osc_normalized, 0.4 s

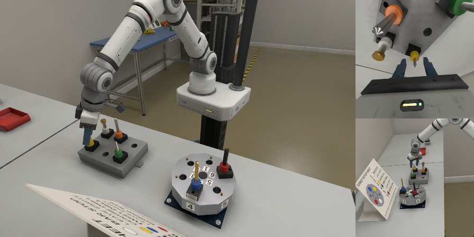R 715 -63 99, 26 -24 -94, 66 75 0, 46. Camera 943 513 529, -65 -51 -56, -61 79 -1

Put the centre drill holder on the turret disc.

[-0.002, 0.001, -0.103, 0.013, -0.002, 0.015, 0.38]
